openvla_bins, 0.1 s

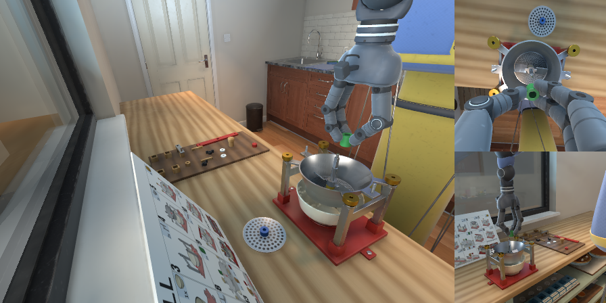R 264 -37 467, 5 86 50, -45 -43 78, 9, tips 0 -16 175, 15 15 177, -15 16 177. Base. Camera 455, -6 -87 -49

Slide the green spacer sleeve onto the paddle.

125 133 128 129 127 129 0 128 128 128 128 128 128 128 128 128 128 128 128
